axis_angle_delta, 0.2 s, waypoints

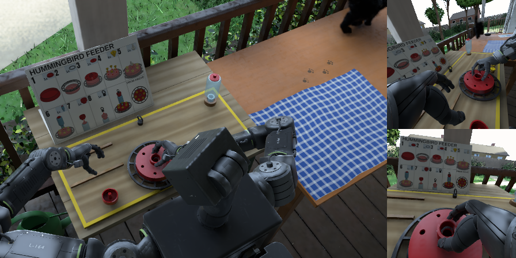R 463 -82 61, 21 52 -83, 93 -36 1, 37, tips 15 11 105, 21 60 105, 7 60 104, -9 36 47, -18 35 42. L 470 127 173, -32 -38 -87, -77 64 0, 50, tips 13 -8 104, 20 -71 105, 5 -70 105, -8 -34 55, -18 -33 50. Base. Camera -196 277 1281, 47 -36 -81, -51 -85 8

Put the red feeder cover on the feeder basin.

right position: 0.0 0.0 0.4; rotation: -0.05 0.98 0.21 0.4; gripper: 2.2; thumb: 0.1 3.9 -1.2; index: -0.3 -1.9 -0.6; middle: -0.1 -1.7 -0.5; ring: 0.0 -0.1 0.0; little: 0.0 0.0 0.0
left position: 0.1 0.1 0.0; gripper: 5.0; thumb: 0.0 0.0 0.0; index: 0.1 0.0 -0.1; middle: 0.0 0.0 0.0; ring: 0.0 0.0 0.0; little: 0.0 0.0 0.0
base: 0.0 0.0 0.0
